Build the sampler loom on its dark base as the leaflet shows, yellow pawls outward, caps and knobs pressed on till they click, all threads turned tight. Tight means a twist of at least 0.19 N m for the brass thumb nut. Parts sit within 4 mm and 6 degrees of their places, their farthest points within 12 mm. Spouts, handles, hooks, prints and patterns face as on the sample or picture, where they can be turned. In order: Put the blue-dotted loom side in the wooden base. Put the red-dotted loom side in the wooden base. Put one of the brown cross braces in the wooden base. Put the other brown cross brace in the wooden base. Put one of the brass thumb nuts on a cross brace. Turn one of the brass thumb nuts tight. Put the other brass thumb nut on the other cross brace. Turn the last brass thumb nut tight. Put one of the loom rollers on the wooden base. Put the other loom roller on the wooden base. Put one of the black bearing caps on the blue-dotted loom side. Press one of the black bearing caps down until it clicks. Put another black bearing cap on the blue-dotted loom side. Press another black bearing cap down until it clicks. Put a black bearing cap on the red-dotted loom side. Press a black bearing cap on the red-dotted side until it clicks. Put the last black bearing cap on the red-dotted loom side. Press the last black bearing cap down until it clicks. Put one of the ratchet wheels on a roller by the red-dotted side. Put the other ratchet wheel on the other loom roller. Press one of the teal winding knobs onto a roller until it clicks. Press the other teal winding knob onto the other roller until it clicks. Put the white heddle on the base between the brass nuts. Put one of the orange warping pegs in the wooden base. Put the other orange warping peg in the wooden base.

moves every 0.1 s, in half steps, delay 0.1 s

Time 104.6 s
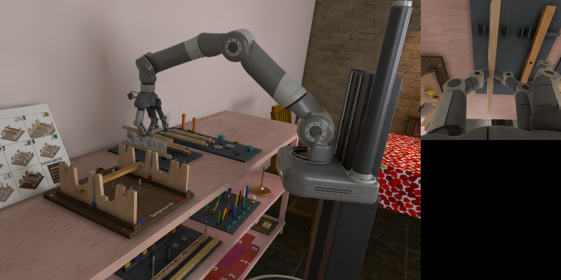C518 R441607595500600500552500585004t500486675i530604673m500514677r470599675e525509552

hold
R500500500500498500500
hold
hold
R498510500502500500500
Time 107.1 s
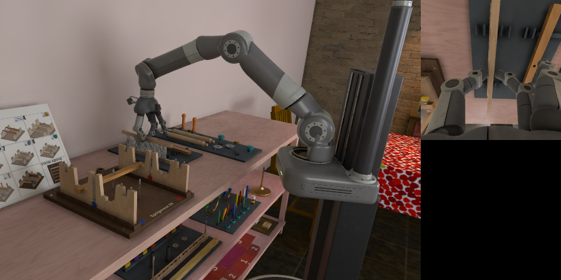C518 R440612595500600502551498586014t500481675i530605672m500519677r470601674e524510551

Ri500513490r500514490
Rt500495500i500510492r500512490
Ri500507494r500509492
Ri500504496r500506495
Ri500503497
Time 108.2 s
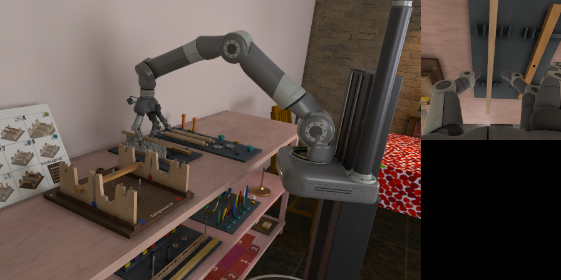C518 R440612595500600502551498586044t500465676i530621661m500533678r470624657e524511551

R500474500
R502458506
R509446513
R520452533
R534472556498502500500
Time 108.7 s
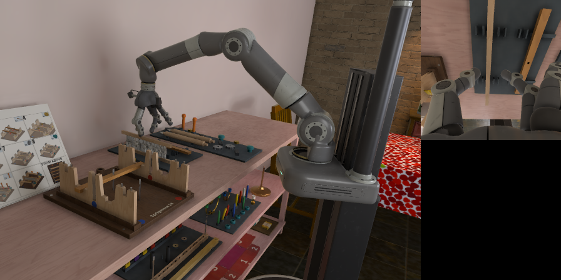C518 R441604596500600502551498586044t500465676i530621661m500533678r470625657e526508551

R543500571
R545522577498502498500
R545538571e511508543
R541552565500502500500
R534558554
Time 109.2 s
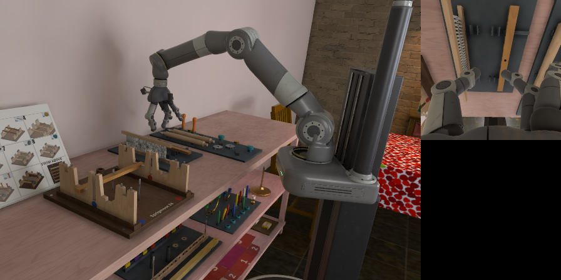C518 R452605614501600501552499585044t500465676i530621661m500533678r470625656e530507560

R523562537500502500500
R512552521500502500500
R505536508
R502520502
hold
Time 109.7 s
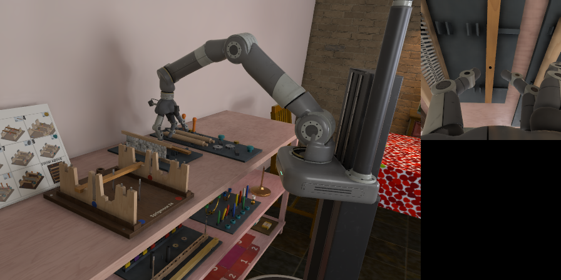C518 R458620624500600500554500584044t500465676i530621661m500533678r470625656e529512567

R500502500
hold
hold
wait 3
R500516498t500508500i500504496m500492500
R500532498t500511500m500489500
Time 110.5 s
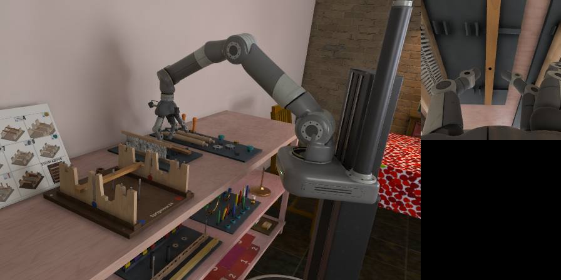C518 R458621624500600500554500584044t500465676i530621661m500533678r470625656e529512567

R500538498t500511500m500489500
R500530500t500511500m500489500
R500516500t500504499i500504497m500494498r500498502
R500504500t500510496i500501499m500485494r500493506
Rt500515494i500496503m500476489r500493506
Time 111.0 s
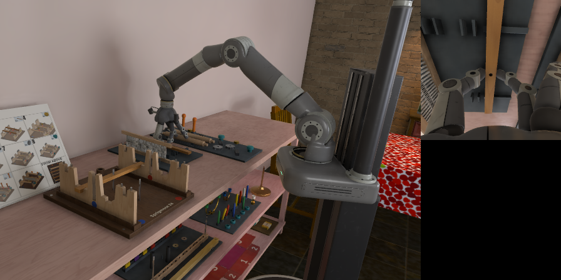C518 R458628623500600500554500584020t500477676i530621661m500520678r470625657e527515568

Rt500517493i500492506m500474488r500492506
Ri500492506m500474489r500492506
Rt500517493i500492506r500492506
Ri500492505r500492505
Ri500492505r500492505
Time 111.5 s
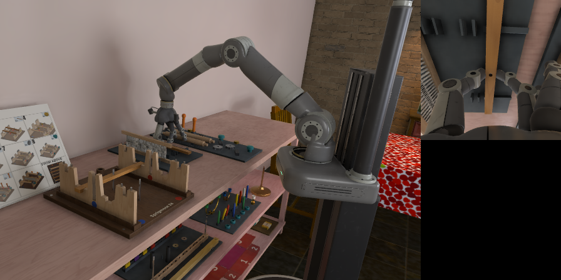C518 R458628623500600500554500584017t500478675i530613667m500519677r470613666e527515568

Ri500492505r500492505
Ri500492505r500492505
Ri500493504r500492504
hold
R500496500r500496502
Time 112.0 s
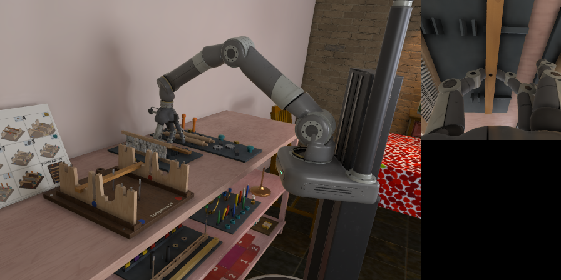C518 R458628623500600500554500584017t500479675i530601674m500519677r470601674e527515568

R500480500500498500500i500498500r500496502
R502456498500490500500
R508428493500470500500i500498501
R515408487500452500500i500497501
R525404478500444500500
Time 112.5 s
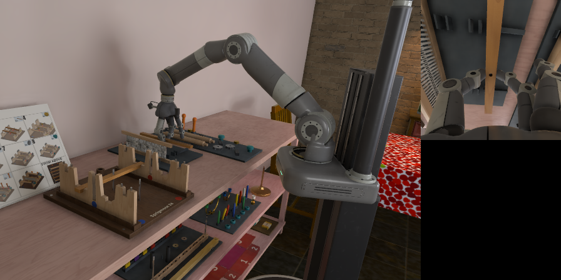C518 R459619623500600500544500590017t500479675i530597675m500519677r470595676e530511566

R534410472498440500500
R540418463498436498500
R541428457500436498500
R545436451500436498500
R546442447498436498500
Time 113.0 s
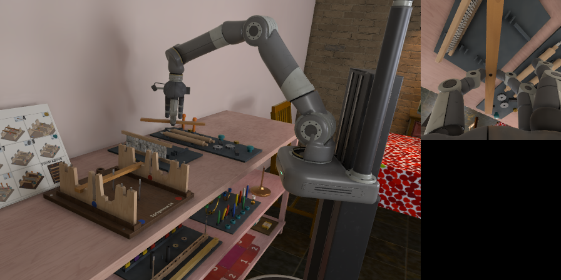C518 R468595614499600501486499599017t500479675i530594676m500519677r470595676e545494560

R548446443498436498500
R548452439500434498500
R548456435500434498500
R547460433498436498500
R545466429498436498500
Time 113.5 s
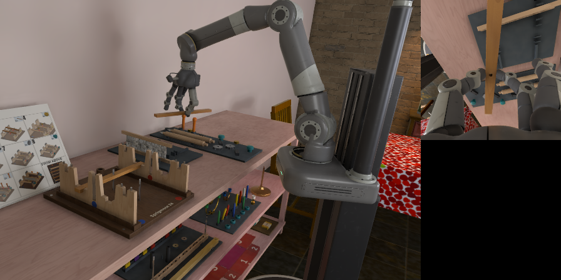C518 R481581598499600501430499571017t500479675i530594676m500519677r470595676e563482550

R543470425500436498500
R540472419500436498500
R536476417498434498500
R530482416498434498500
R526486414500436498500
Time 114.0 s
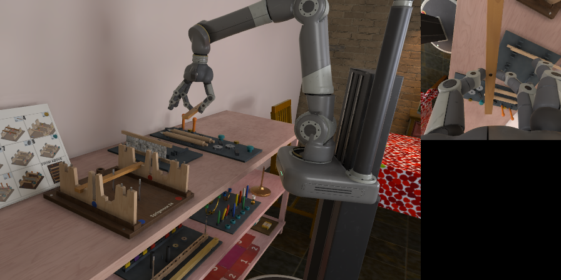C518 R493572576499600500401499516017t500479675i530594676m500519677r470595677e580475538

R520488410500436498500
R516492409498436498500
R508498409498436498500
R500502410500436498500
R492506410500436498500
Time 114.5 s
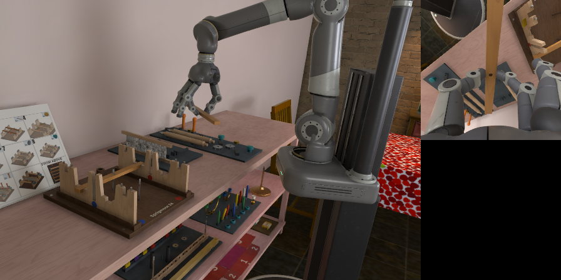C518 R498570551500600500411500454017t500479675i530594676m500519677r470595677e591474529

R486510411498436498500
R478514415498436500500
R470518418498436500500
R462522420498436500500
R455524425498436500500
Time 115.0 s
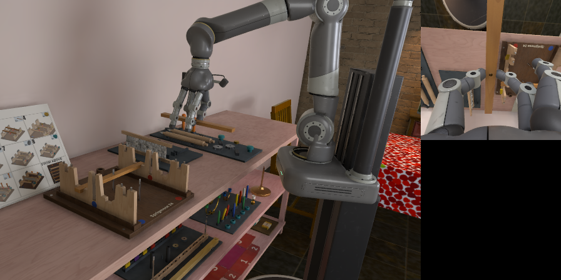C518 R493573527501600500455500410017t500479675i530594676m500519677r470595677e587474529

R451528429498436502500
R447530432498436502500
R444534438500436500500e423522515
R440538442500436502500e419528518
R436540448498436502500e419532514
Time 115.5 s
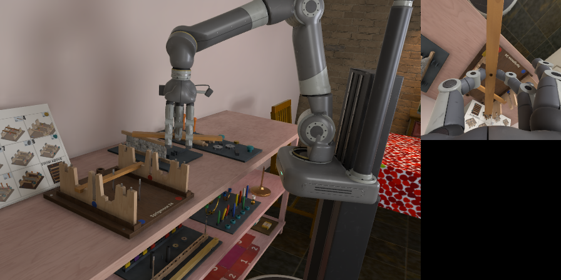C518 R479581507501600500517500402017t500479675i530594676m500519677r470595677e568478532

R437542452498436502500
R433552457498438502500
R433562461498440502500
R444568470498446502500
R458566479500456502500
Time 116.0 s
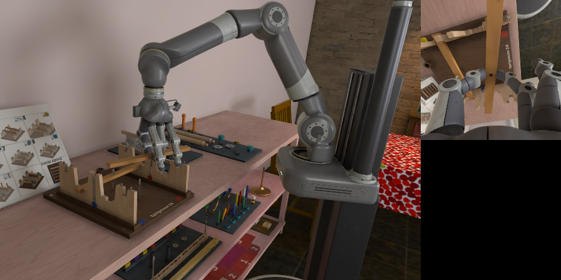C518 R461595494501600500571499430017t500479675i530594676m500519677r470595677e543490534

R477552490500472502500
R492534499498486502500
R500516502498494502500
hold
hold
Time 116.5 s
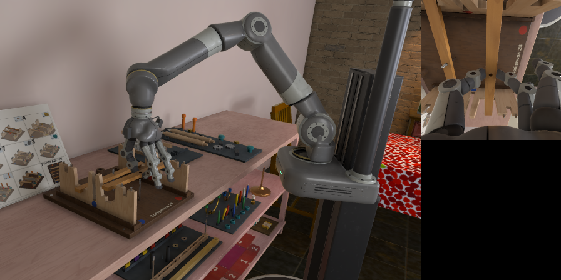C518 R455608491501600499586499450017t500479675i530594676m500519677r470595677e533497534

hold
hold
hold
hold
R500502500
